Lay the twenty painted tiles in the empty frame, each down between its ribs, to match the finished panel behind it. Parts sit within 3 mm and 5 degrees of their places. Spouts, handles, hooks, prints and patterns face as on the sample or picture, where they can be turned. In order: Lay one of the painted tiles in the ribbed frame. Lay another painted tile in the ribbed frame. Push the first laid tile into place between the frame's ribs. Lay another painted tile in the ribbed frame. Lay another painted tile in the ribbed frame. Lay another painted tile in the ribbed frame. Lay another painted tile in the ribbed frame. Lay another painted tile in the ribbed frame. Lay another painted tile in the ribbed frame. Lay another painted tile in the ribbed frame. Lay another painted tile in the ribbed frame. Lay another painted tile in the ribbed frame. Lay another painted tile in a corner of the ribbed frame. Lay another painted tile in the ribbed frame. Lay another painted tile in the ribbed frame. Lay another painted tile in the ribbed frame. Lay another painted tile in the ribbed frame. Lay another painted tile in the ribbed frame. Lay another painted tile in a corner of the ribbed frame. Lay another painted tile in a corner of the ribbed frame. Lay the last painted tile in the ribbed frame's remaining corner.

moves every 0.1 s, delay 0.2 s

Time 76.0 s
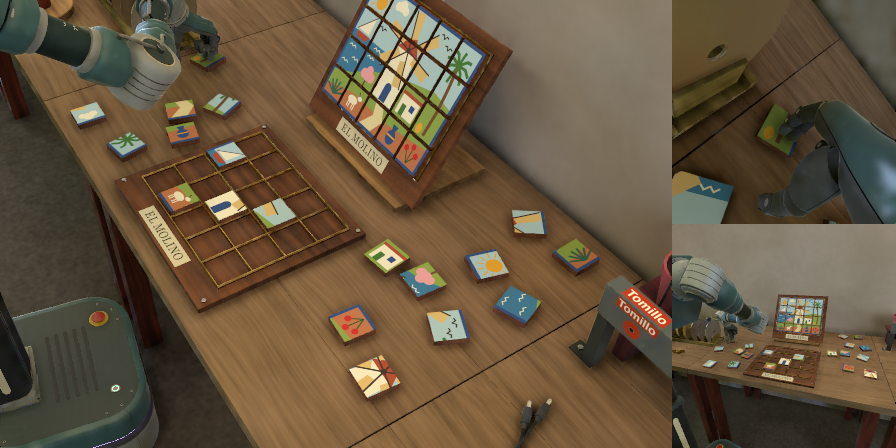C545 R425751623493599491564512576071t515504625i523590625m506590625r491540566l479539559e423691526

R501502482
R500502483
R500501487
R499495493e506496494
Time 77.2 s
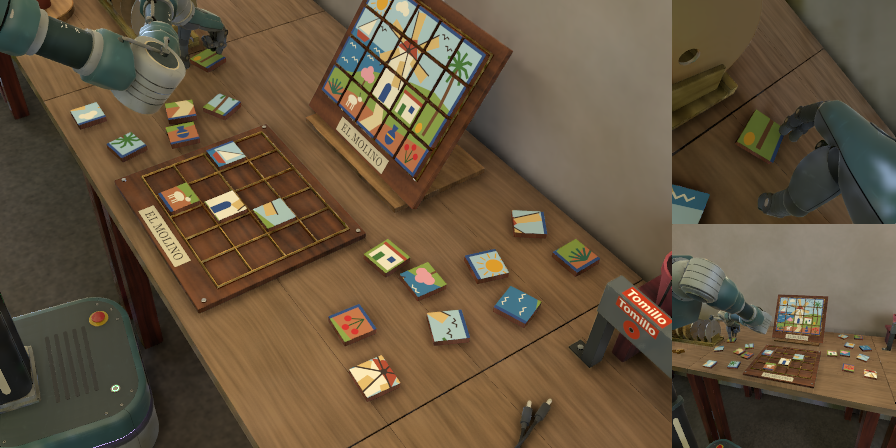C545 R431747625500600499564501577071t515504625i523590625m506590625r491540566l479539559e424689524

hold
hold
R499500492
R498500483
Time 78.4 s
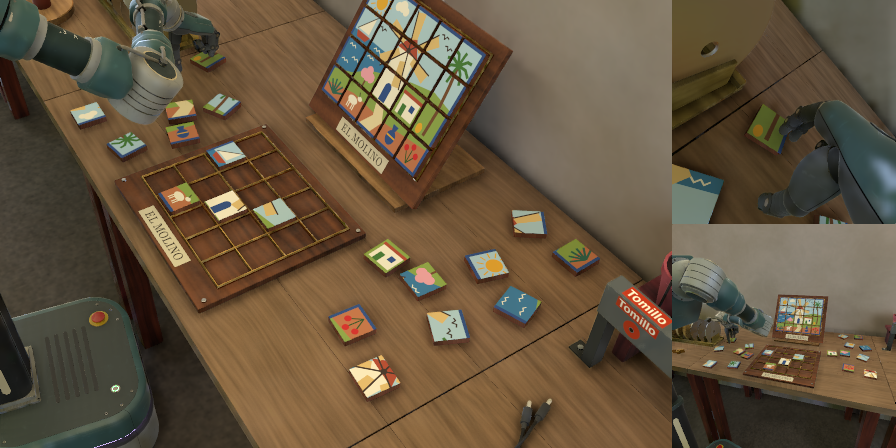C545 R425747623500600500564500577071t515504625i523590625m506590625r491540566l479539559e423692523

hold
hold
hold
R499498498498500502500
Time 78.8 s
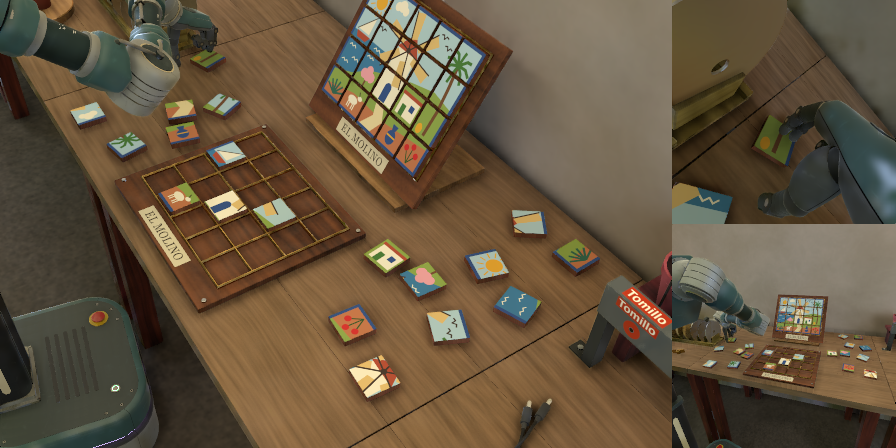C545 R425747625500600500564500577071t515504625i523590625m506590625r491540566l479539559e422692524

R500497496495500504500
R501501496493500505500
R500508497493500505500
R500512498496500504500
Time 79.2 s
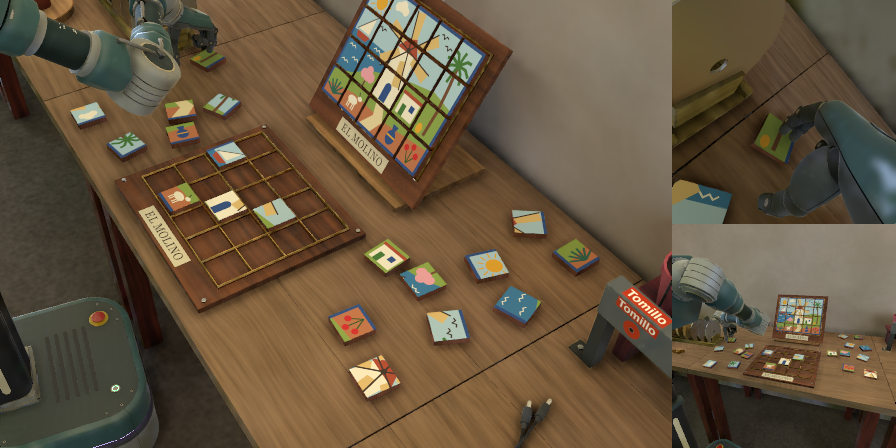C545 R425747624497600496564506576071t515504625i523590625m506590625r491540566l479539559e423690525

R499511498e500500501
R499507495
R500503492
R500502486
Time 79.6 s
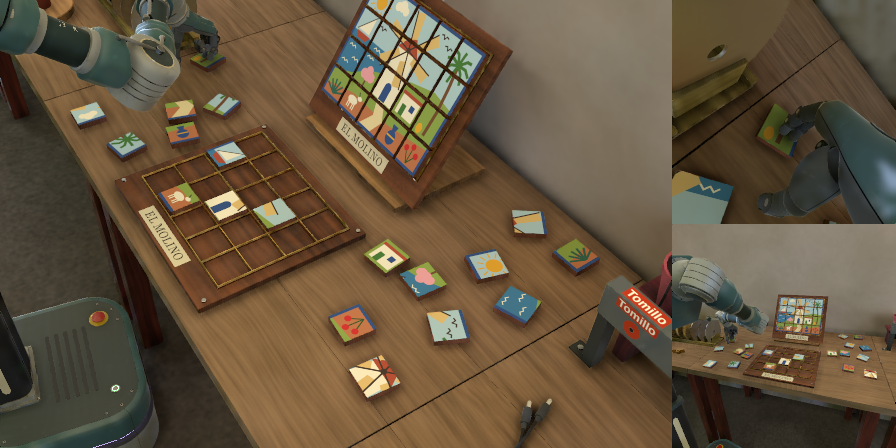C545 R425751623492599491564512576071t515504625i523590625m506590625r491540566l479539559e423690526

R500502482
R500502483
R500501487
R500495493
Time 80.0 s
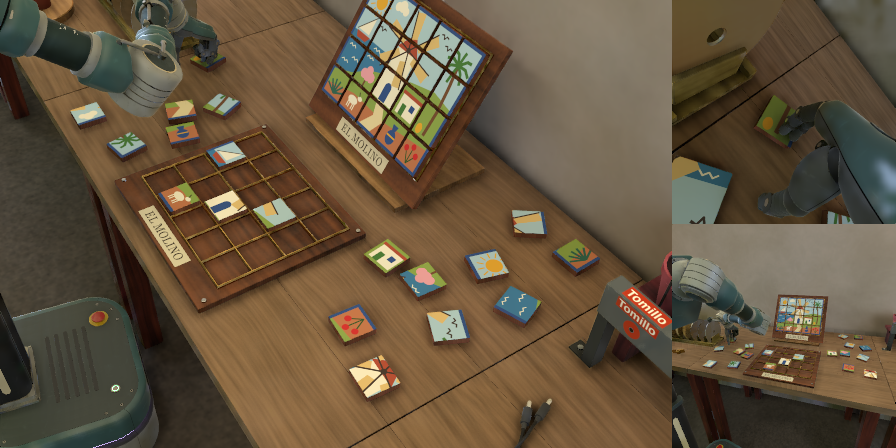C545 R425751618492599492564511576071t515504625i523590625m506590625r491540566l479539559e424691520

R500489498500500500500
R505486509502500498500
R510490518504500496500
R514496525506500494500
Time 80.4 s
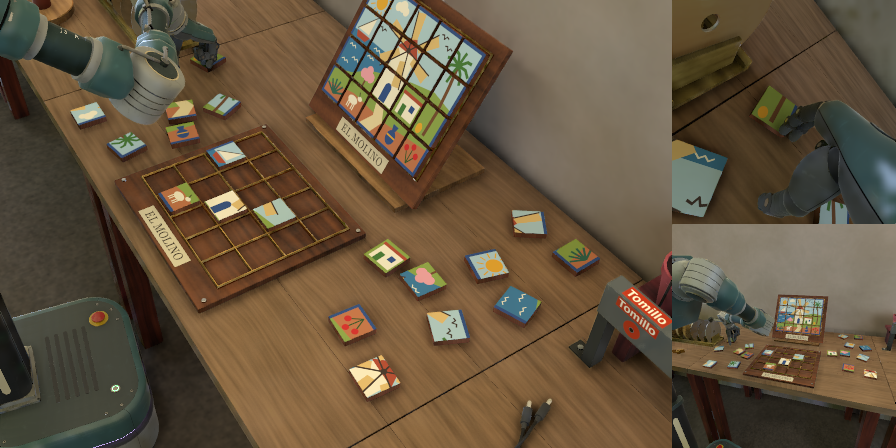C545 R426748616492599492564511576071t515504625i523590625m506590625r491540566l479539559e426691519

R513501524507500494500
R508502515
R503501506
hold
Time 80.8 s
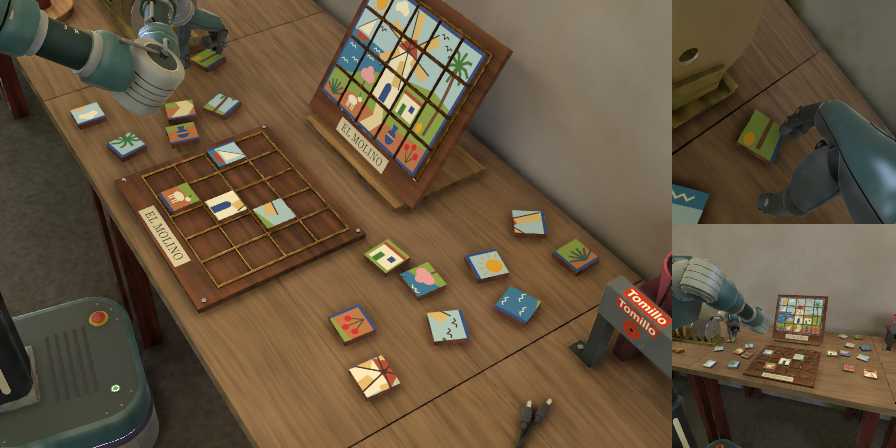C545 R431747625499600499564501577071t515504625i523590625m506590625r491540566l479539559e424690524

hold
hold
R498500508e500495508
R498499515e501489517
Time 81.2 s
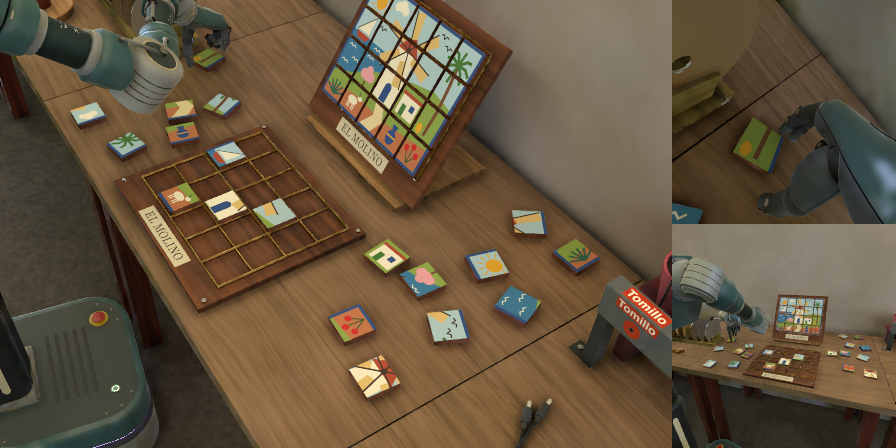C545 R432747626500600500564500577071t515504625i523590625m506590625r491540566l479539559e424690524

R497499520e501485522
R498499517e499488519
R498499511
R499499504
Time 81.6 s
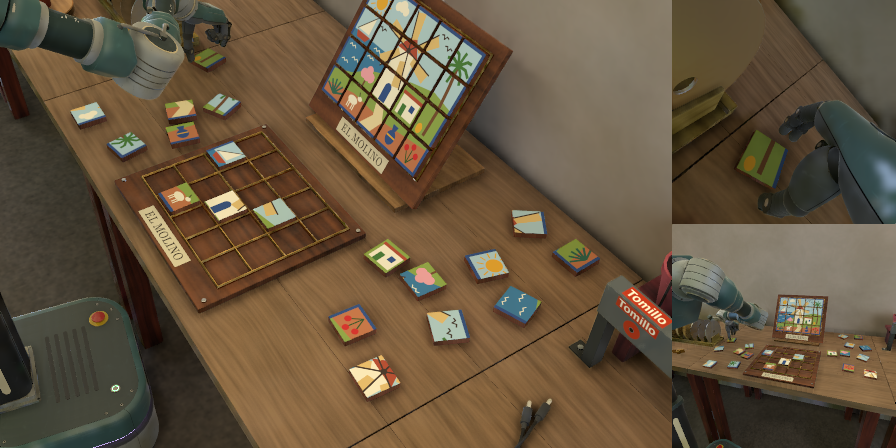C545 R432747632500600500564500577071t515504625i523590625m506590625r491540566l479539559e424686531

hold
hold
hold
hold
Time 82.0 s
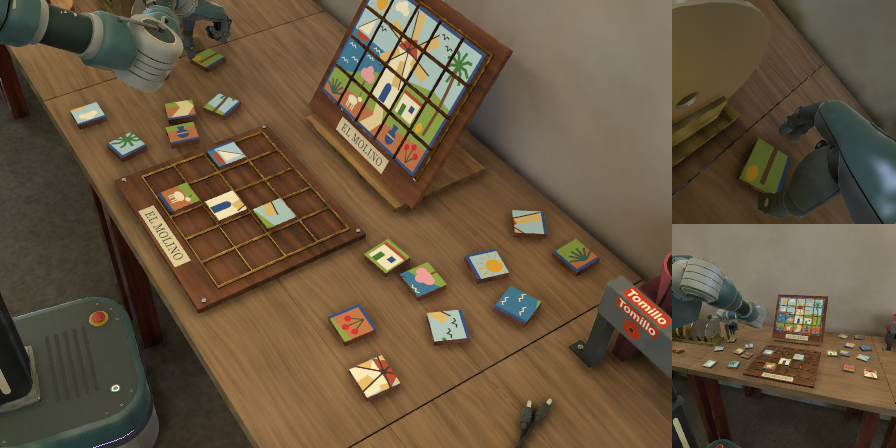C545 R432747633500600500564500577071t515504625i523590625m506590625r491540566l479539559e424685532

R499500499
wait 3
R500512500
R501523500500501500500
R500525499
R499516500
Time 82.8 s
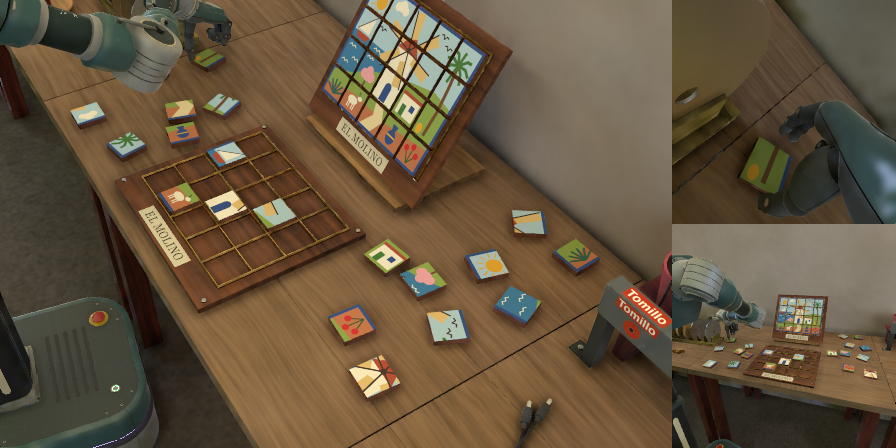C545 R432752633500600500565500576071t515504625i523590625m506590625r491540566l479539559e422687532

R499508500
hold
R499503499500500500500
Rm501501501
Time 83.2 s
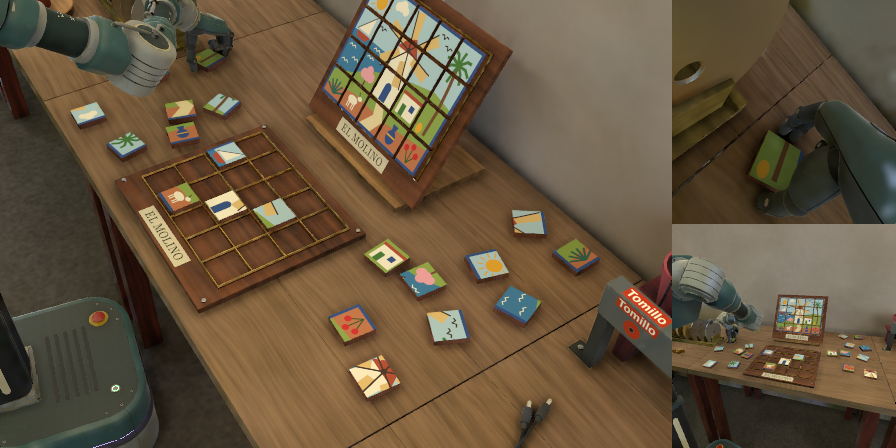C545 R432755633500600500565499576071t515504625i523590625m506589625r491540566l479539559e420688533

hold
R499501499t500505500i500495500m501494501
R499499499t500510500i500489500m500489501
R499498499t500511500i500488500m500488500
Rt500501500i501500500m500499500
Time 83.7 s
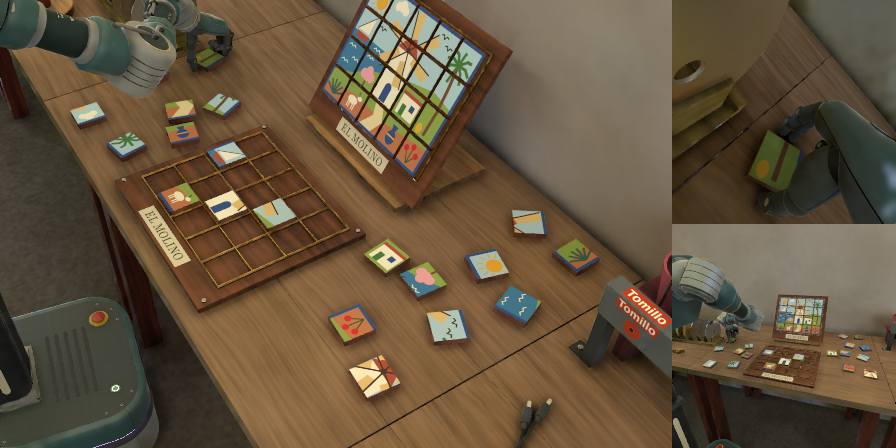C545 R432755633501600501565499576062t515508625i523585626m506586626r491540566l479539559e421688533

Rt500504500i500500499m500500499r499500499l500500499
Rt501510499i500498500m500498499r499500497l500500498
R499494500t501514499i499493500m500493499l501500497
R499485500t501512499r500500497
R501475495t500512499i499491499m500492499r500500497l501501497e512491494
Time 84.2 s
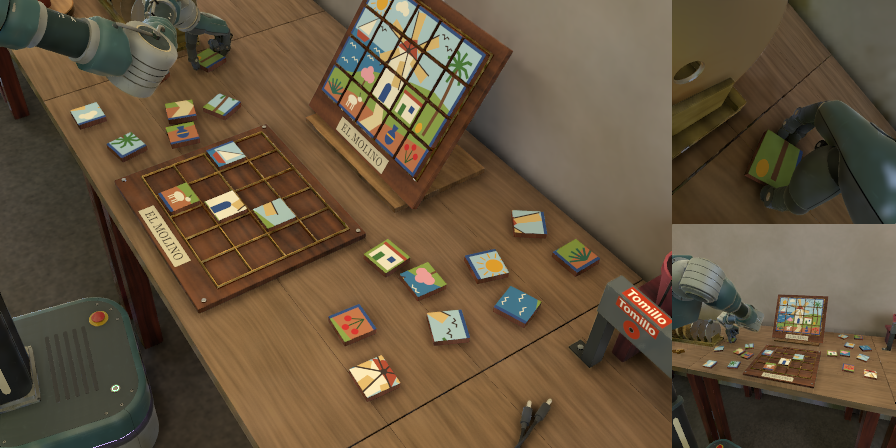C545 R432755633500600500565500576054t515513624i524582625m506582625r490540564l479539558e421688532

R503470485500501500500e518490485
R507474470500502500500t500513498i500492499r500500497l500500498e522493471
R511482454500503500500r500501497l500500498e522498457
R515490442500504500500e520500446
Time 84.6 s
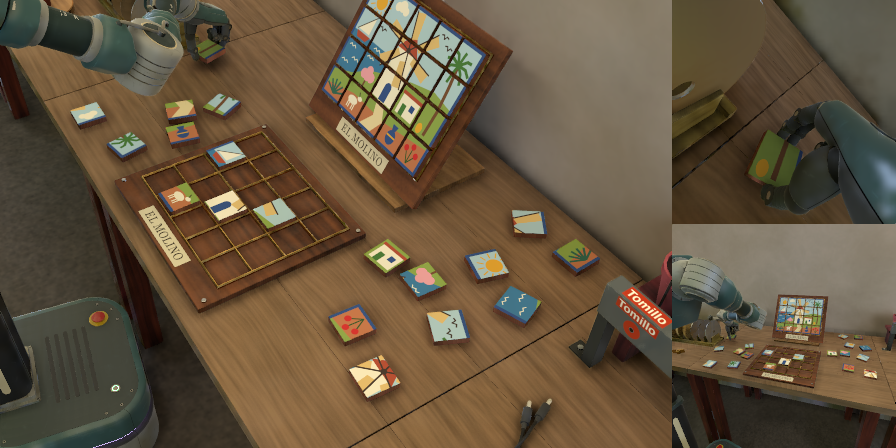C545 R433745630500600500566500575052t515513625i523580625m506580625r490540561l479540555e427685526

R516495436500504500500r500501497l500501498e516500440
R516499435499504500500e512499439
R516501436499504500500e508496439
R516501437499504500500r500501499l500501499e505493439
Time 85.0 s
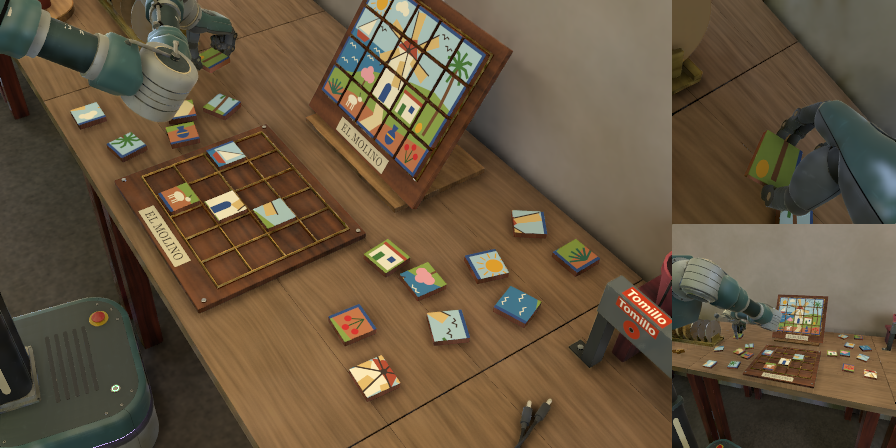C545 R439742607500600501569499572052t515513624i524580625m507580625r490541558l479540552e434685503

R516500437500503500500e501490438
R516500436500503500500e498487438
R516500436500504500500t501514499r500501499e494484439
R516500436499504500500e491481441
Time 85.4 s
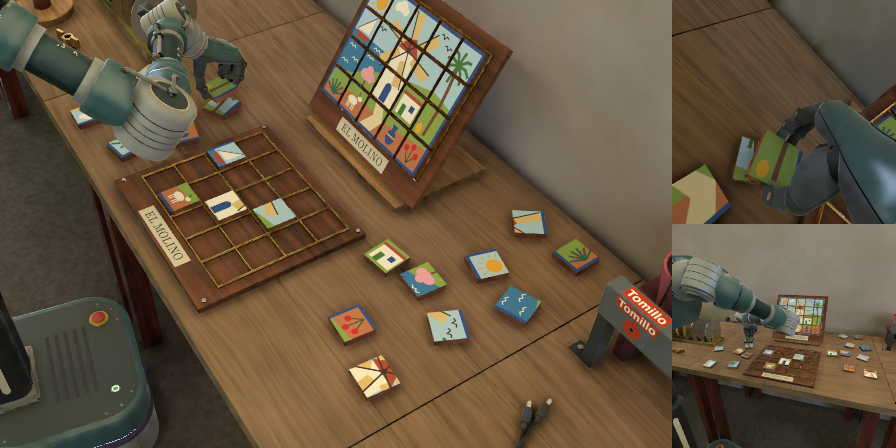C545 R445742581500600501573499568052t515513624i524580625m507580625r490542557l478541551e434682478

R516500437499504500500e487479443
R516500437499504500500e484476445
R516500437500504500500e481474448
R516500436500504500500e479471450
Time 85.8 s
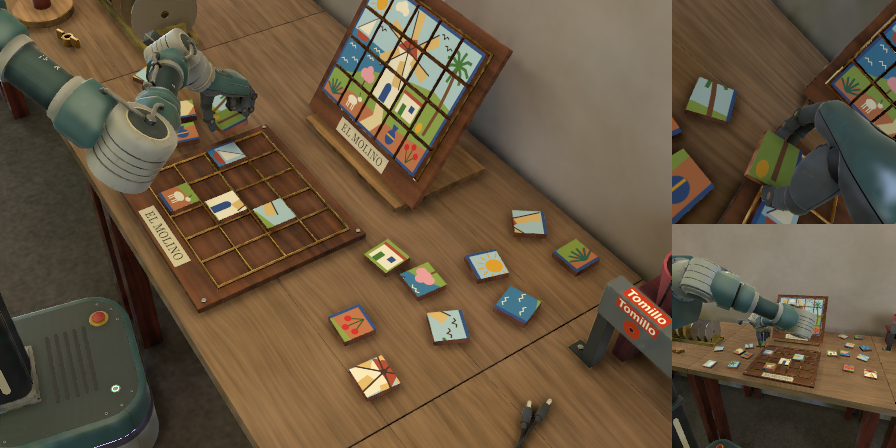C545 R452742555500600500577500564052t515513624i524580625m507580625r490543556l478541551e429674455

R516500436500504500500e477470454
R516500436500504500500e476469459
R516499437500504500500
R516500437499504500500
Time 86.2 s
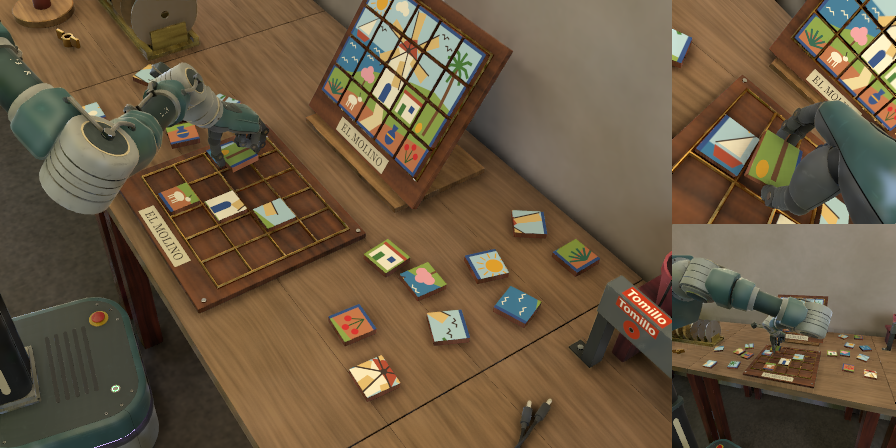C545 R458742529500600501580500560052t515513624i524580625m507580625r490543556l478541551e420662437

R516499437499504500500
R516502438500504500500
R515504441500504500500
R512509451500503500500
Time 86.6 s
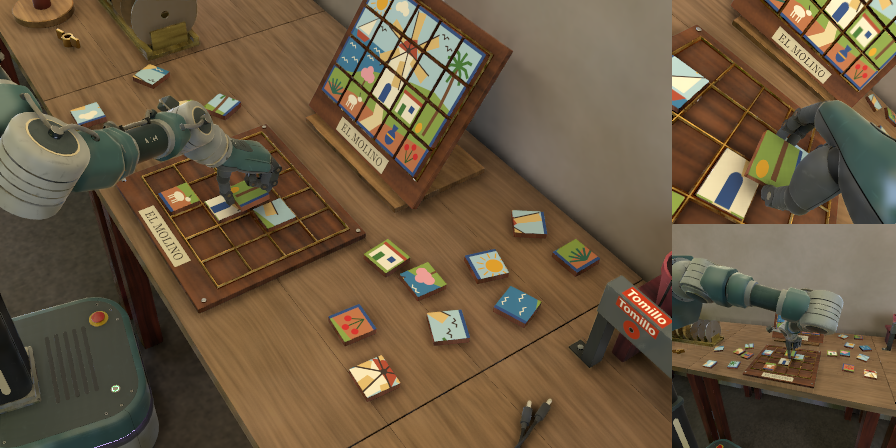C545 R465742503500600500583500556052t515513624i524580625m507580625r490543556l478541551e410651425

R508512465500502499500
R504512480
R501506492499501500500
hold
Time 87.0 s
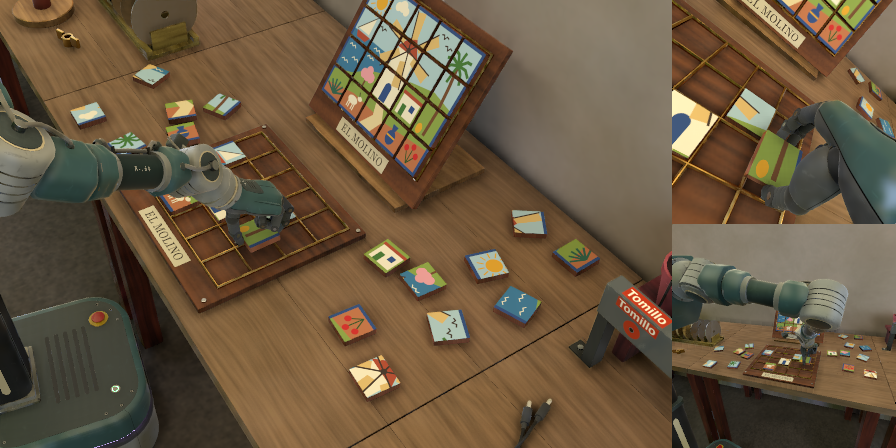C545 R469746485500600501585499553052t515513624i524580625m507580625r490543556l478541551e406647422

hold
Rt502514499
hold
hold
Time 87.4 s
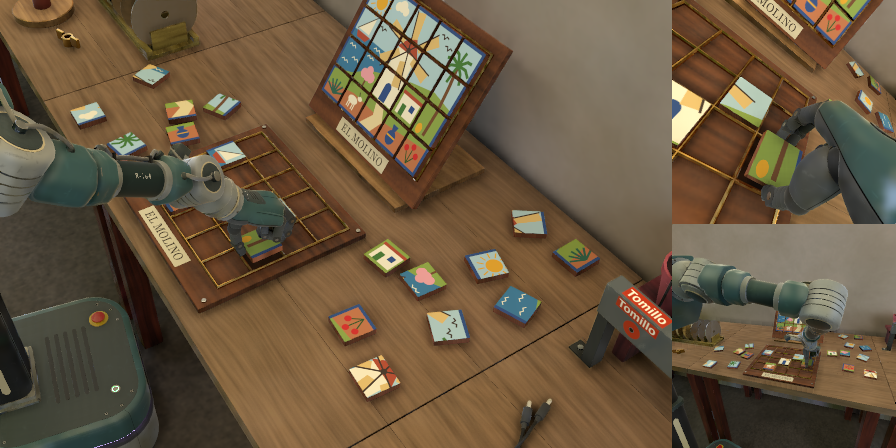C545 R470747484500600500585500552052t515513624i524580625m507580625r490543556l478541551e406648423

hold
hold
R498499502
hold
hold
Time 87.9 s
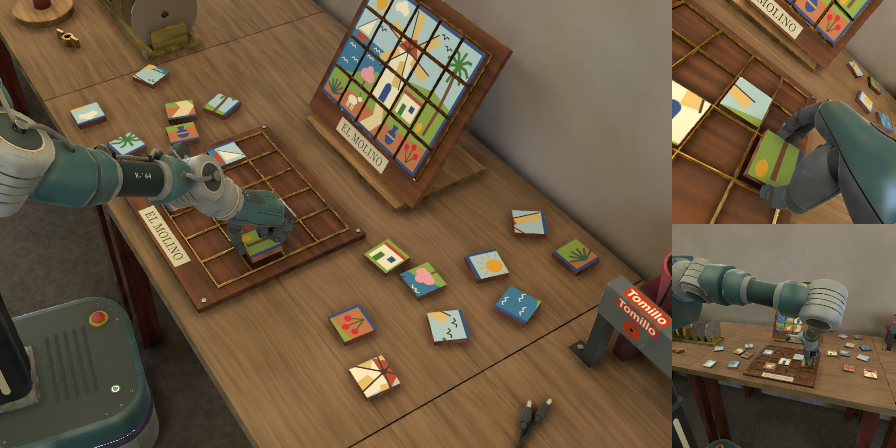C545 R470747484500600500585500552052t516512625i524580625m507580625r490543556l478541551e406648423

hold
R499505499500499500500
R499510499500498500500
R499512499
R499508501
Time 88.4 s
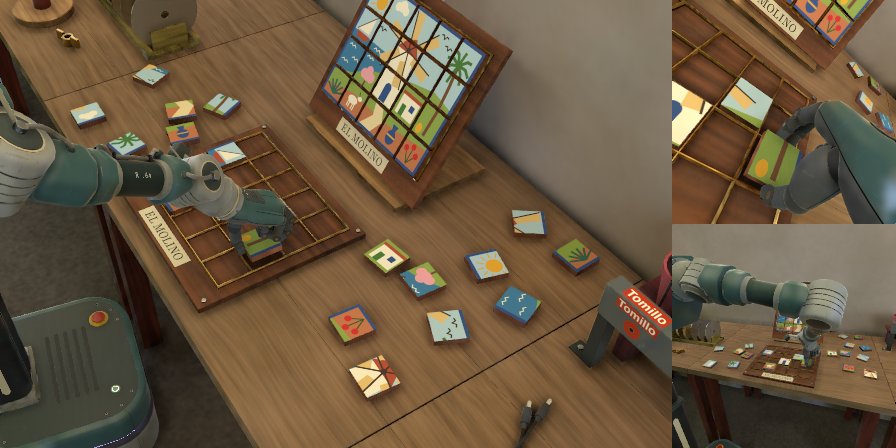C545 R470748484500600500585500553052t516512625i524580625m507580625r490543556l478541551e407649423

hold
hold
hold
R498502500t500507500i500497500m500497500
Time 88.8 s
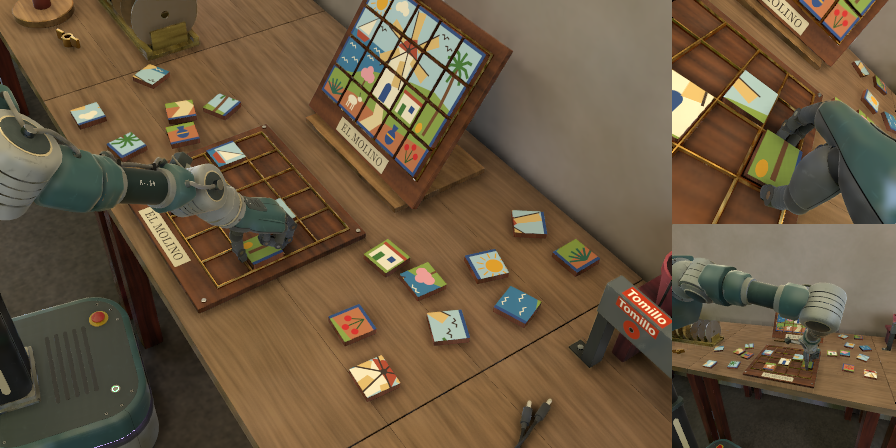C545 R470751484500600500585500553053t516512625i524580625m507580625r490543556l478541551e407650424

R498503500t500499500i500499500m500499500
Ri500501500m500501500
Rt500499500i500502500m500502500
Rt500498500i500503500m500503500
R498501500t500497500i500503500m500503500
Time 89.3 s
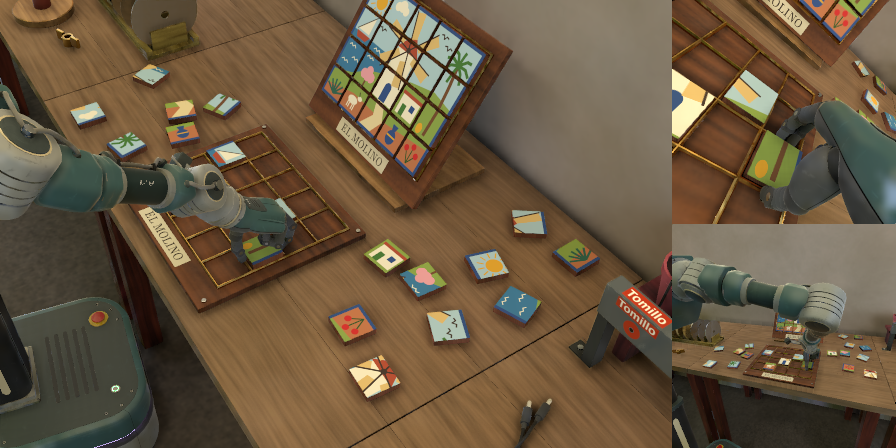C545 R470751484500600500585500553055t515511625i524581625m507581625r490543556l478541551e408650424

R498495500t500491500i500509500m500509500r500500503l500500502
R497487501t500489500i500507500m500507500r500499504l500499503
R491479508501497499500t500493500r500498507l501498506
R481477518500492499500t500499500
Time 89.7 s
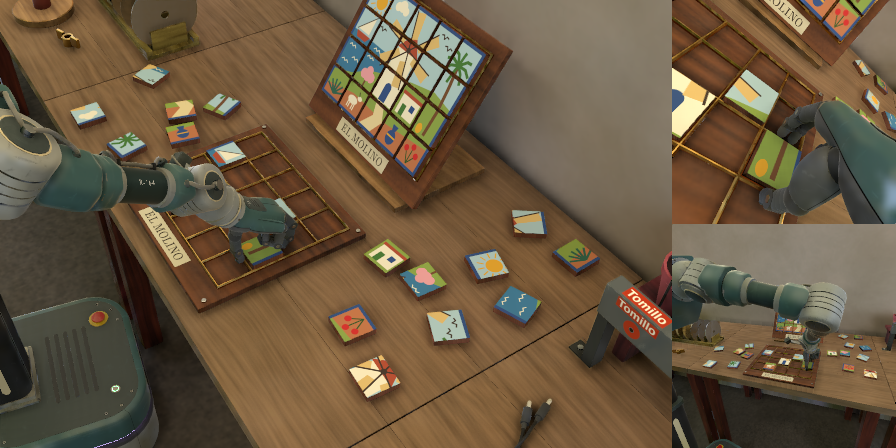C545 R470749484500600500585501553070t515504625i524589626m507589625r490542558l478541553e407649423

R468482531500486499500t500502500r499500503l500500503
R458489542500481500500r500500502l500500502
R452495549500478500500r500500502l500500502
R449498551500477500500e510508507
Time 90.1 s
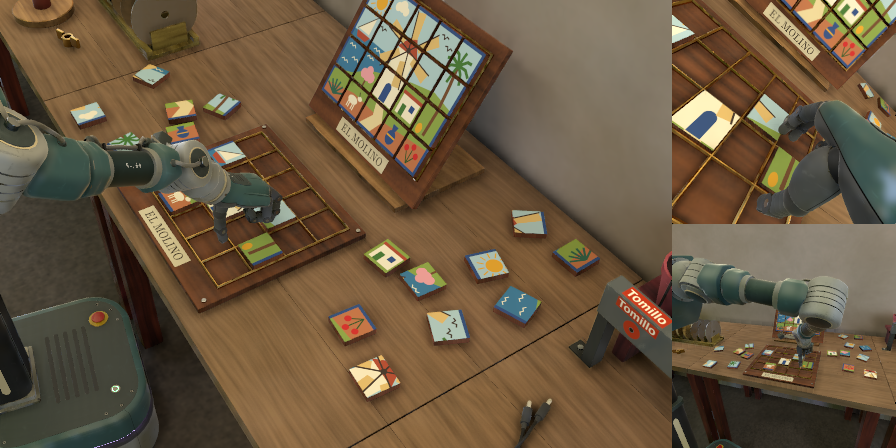C545 R459742495501600500574499567072t515503625i524590625m507590625r490541563l478540558e405646422

R448500552500477500500r500500502
R448500552500477500500
R447501552500477501500
R448500551500477500500
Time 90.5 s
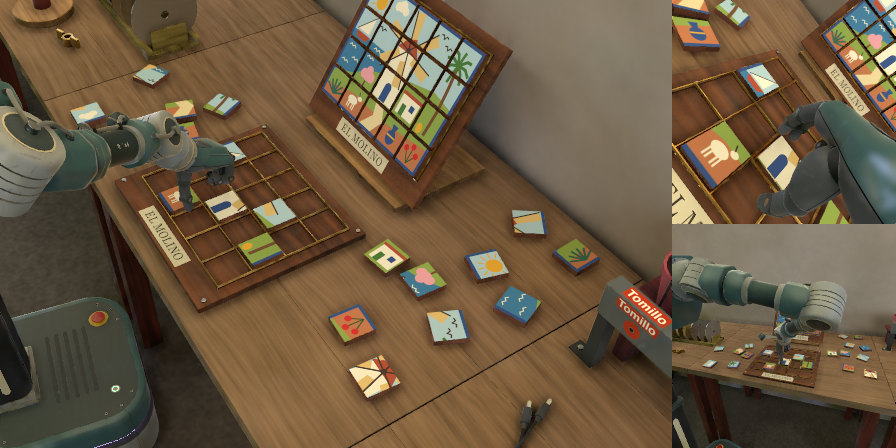C545 R440742515501600500550499587072t515503625i524590625m507590625r490541566l478539559e410651426

R449500551500477500500
R448500552500476500500
R448499552500476500500e528528540
R448499552500477500500
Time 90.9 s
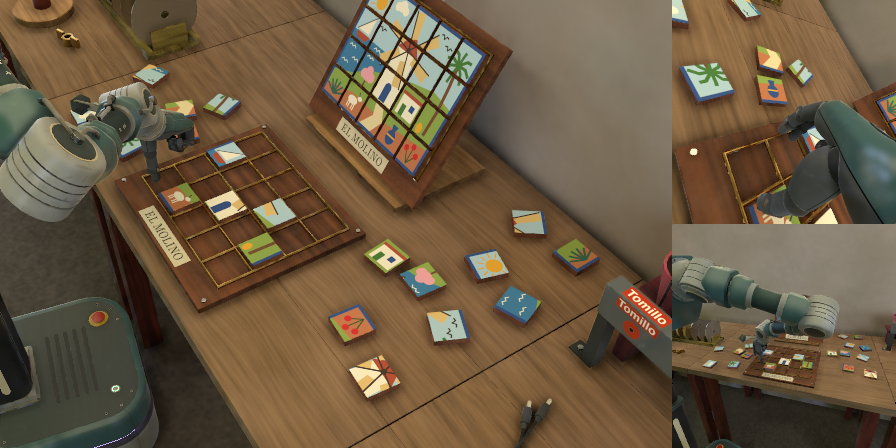C545 R420742536500600500520500598072t515503625i524590625m507590625r490541566l478539559e419663436

R449499551500477500500
R449500551500477500500
R449500551500477500500
R448500551500477501500e518520572
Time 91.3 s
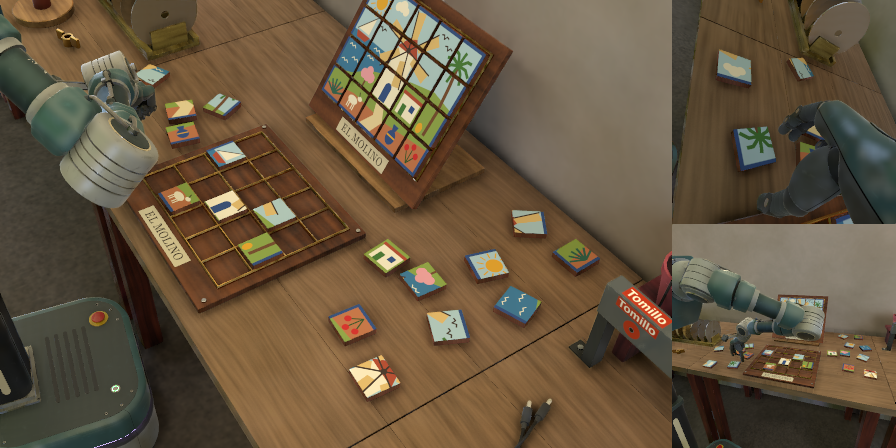C545 R400742556501600500487500599072t515503625i524590625m507590625r490541566l478539559e430675457

R450503549500478500500
R455507546500480500500
R465512535500485500500
R477514523500489500500
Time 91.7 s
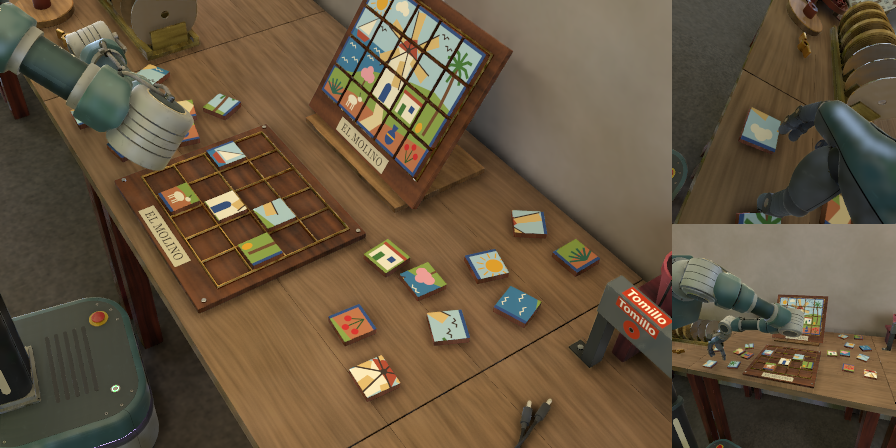C545 R381743576501600500458500591072t515503625i524590625m507590625r490541566l478539559e435683486

R488511511
hold
hold
hold
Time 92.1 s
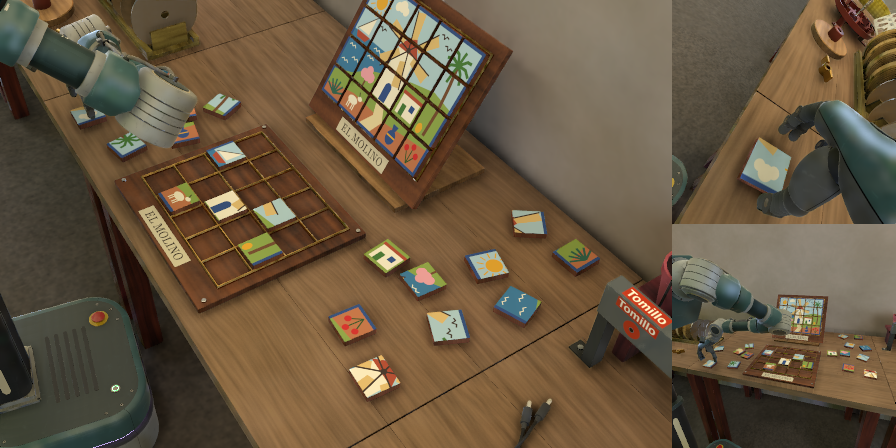C545 R375748582501600500449501586072t515503625i524590625m507590625r490541566l478539559e434686496

hold
R499511502
R500521502500499500500
R500523502
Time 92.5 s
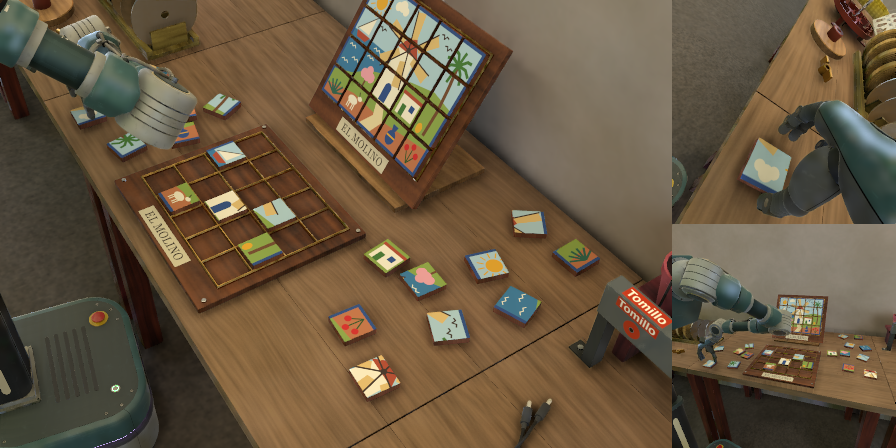C545 R375749583500600500450500586072t515503625i524590625m507590625r490541566l478539559e433686496

R500516501
hold
R499503500
hold
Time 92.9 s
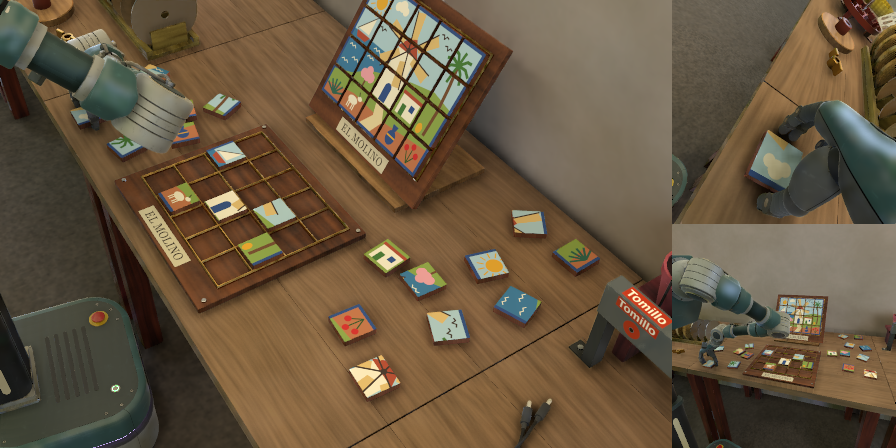C545 R375755583500600500449500586071t515503625i524590625m507590625r490541566l478539559e432688496

hold
R499500500t500505500i500495500m500494501
R499498500t500510500i500489500m500489501
Rt500511500i500488500m500488500
Rt500509500i500495500m500495500
Rt500499500
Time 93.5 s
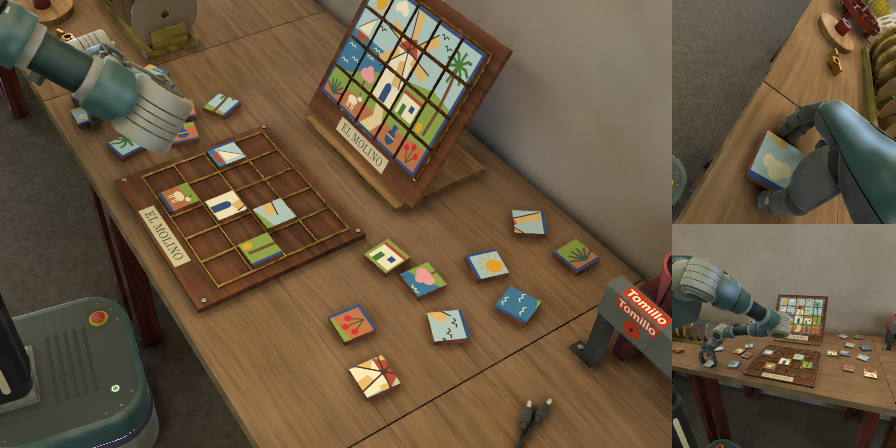C545 R375755583500600500449500586058t515510625i524582625m507582626r490541566l478539559e432688496

R499498500t500504500i499498500m500497499r500500499
R499490500t500509499i499495499m500494498r500500497l501500498
R500481500t501513498i499494499m499493498
R508473497500496500500r500500497l501500497e517476500
